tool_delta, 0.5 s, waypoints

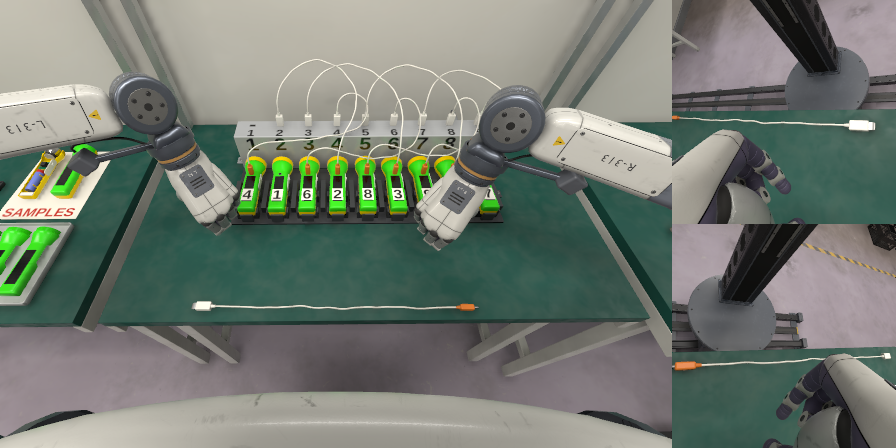R 191 454 296, 13 95 28, -63 30 -72, 9, tips 15 29 124, 15 64 125, 6 43 74, -10 40 66, -21 39 59. L -227 451 325, -17 95 28, -63 -32 71, 14, tips 15 -26 124, 15 -66 126, 6 -44 74, -10 -40 66, -21 -39 59. Base. Head 0 55. Camera 604, 0 82 57, 100 0 0

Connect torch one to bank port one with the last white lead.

R568518528494544444501t500500500i500500500m500500500l500500501 L562451522506541558499t500500500i500500500m500500500r500500499l501500499 B500500500
